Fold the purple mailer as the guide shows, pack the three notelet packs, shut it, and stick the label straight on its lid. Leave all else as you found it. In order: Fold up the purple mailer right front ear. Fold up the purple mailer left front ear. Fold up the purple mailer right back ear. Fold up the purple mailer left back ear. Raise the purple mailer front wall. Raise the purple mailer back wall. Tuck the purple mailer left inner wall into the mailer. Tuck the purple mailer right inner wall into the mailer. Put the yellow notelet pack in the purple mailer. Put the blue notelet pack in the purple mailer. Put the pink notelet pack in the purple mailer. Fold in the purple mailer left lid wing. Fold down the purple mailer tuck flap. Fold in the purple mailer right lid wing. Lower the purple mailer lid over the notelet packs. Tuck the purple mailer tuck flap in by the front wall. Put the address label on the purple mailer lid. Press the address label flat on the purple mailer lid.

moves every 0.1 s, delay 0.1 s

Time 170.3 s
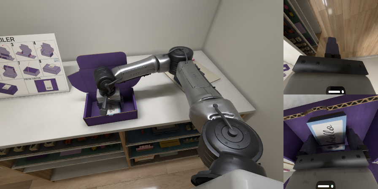C548 R465629346500600500402500481088e542580372 L425599231500600500472500404000e425543149 E428548

hold
R500488500
R500474500
R501459501
R506451501
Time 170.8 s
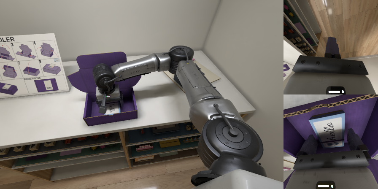C548 R465624346500600500402500481088e542579372 L425599231500600500472500404000e425543149 E428548

R521456501
R537467501
R549483501
R554495502500501500500
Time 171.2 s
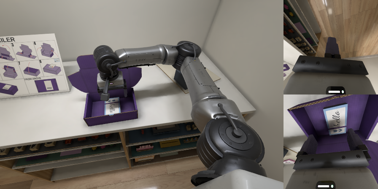C548 R473607347500600500402500481088e550574373 L425599231500600500472500404000e425543149 E428548

R556500504501507499500
R557501505502513498500
R557500508503515498500
R556500511503516498500e559499479
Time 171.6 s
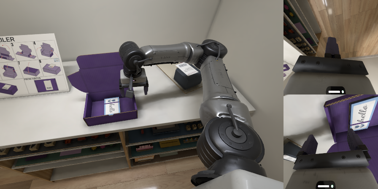C548 R496605348501600502400501490088e573572369 L425599231500600500472500404000e425543149 E428548

R554500517504516498500
R549501525504516498500
R541501536503516497500
R534500545503516497500
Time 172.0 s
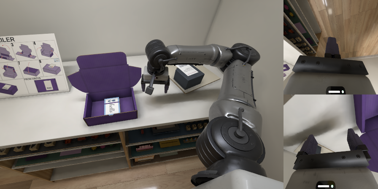C548 R518606355504600507401503513088e597571359 L425599231500600500472500404000e425543149 E428548

R528499550504516498500e518500487
R526500551504516498500e512500491
R525501551504516498500e506499495
R525500552504515498500e504499497
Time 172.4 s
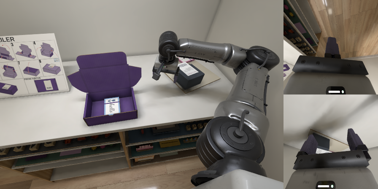C548 R531605375509599510407505536088e606570353 L425599231500600500472500404000e425543149 E428548

R524500552504515498500
R525500552504516498500
R524500552505516498500
R524500552505516498500e491500507
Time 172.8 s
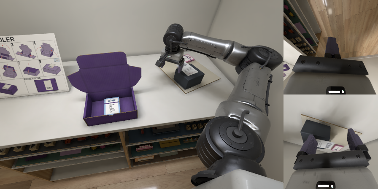C548 R542606396514598512418505557088e607569352 L425599231500600500472500404000e425543149 E428548

R524501552504515498500e487502510
R524501551504515498500e485501511
R524500552504516498500e482499512
R524500552505516498500e477501516
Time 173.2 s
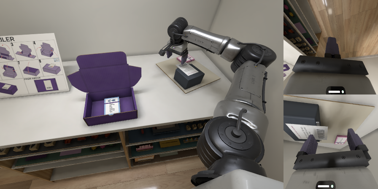C548 R553606418520597513433504574088e602569355 L425599231500600500472500404000e425543149 E428548

R524501552505516498500e472503518
R523501550504514498500
R518500541503509499500
R512500531
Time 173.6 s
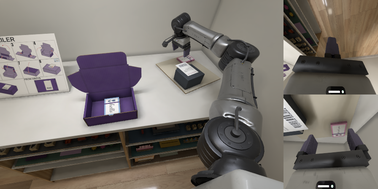C548 R564606439525596513452501587088e592570362 L425599231500600500472500404000e425543149 E428548

R507501520
R503501512
R500500506
R499500503
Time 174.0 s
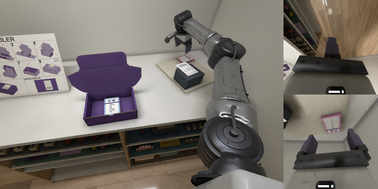C548 R568606448526596513454500589088e584570366 L425599231500600500472500404000e425543149 E428548

hold
hold
hold
R505512502
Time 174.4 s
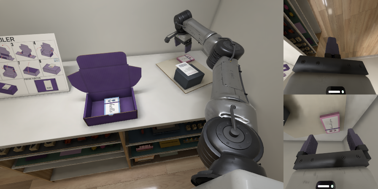C548 R568606449526596514454500589088e583571366 L425599231500600500472500404000e425543149 E428548

R511524505
R514530506
R513530506
R512530506
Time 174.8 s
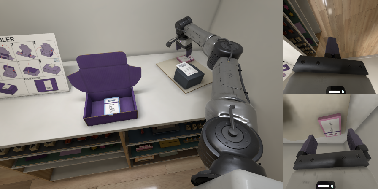C548 R572616451526596514454500589088e583571366 L425599231500600500472500404000e425543149 E428548

R511529505
R508525504
R506520503500499500500
R504514502
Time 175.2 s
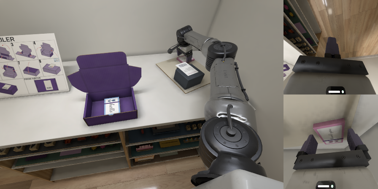C548 R576627453526596514454500589088e581573367 L425599231500600500472500404000e425543149 E428548

R503509501
hold
R500501500
hold
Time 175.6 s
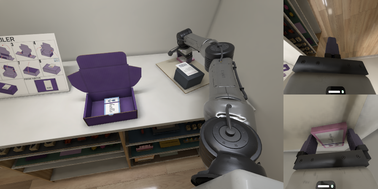C548 R577630453526596514453500588088e579574367 L425599231500600500472500404000e425543149 E428548

R500500500500500500496
hold
hold
R500500500500500500496
hold
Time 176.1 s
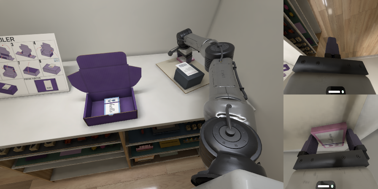C548 R577630453526596514453500588080e579573367 L425599231500600500472500404000e425543149 E428548

R500500500500500500496
hold
R500500500500500500496
hold
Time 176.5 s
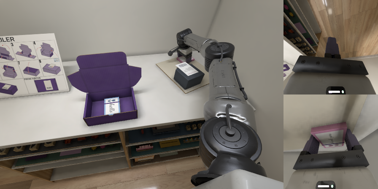C548 R577630453526596514453500588074e579573367 L425599231500600500472500404000e425543149 E428548

R500500500500500500496
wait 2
R500496500
R500489500
R501478500
R500466500
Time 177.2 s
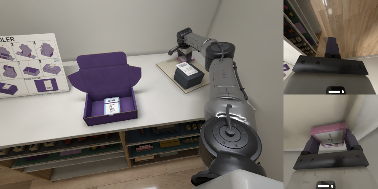C548 R577628453526596514453500588074e580573367 L425599231500600500472500404000e425543149 E428548

R500458500
R499455501
R500465501
R500483500
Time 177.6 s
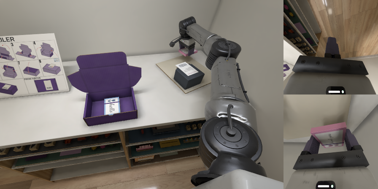C548 R577612453525596514453500588074e581571367 L425599231500600500472500404000e425543149 E428548

hold
hold
hold
R494498490e513502495 Le500499500
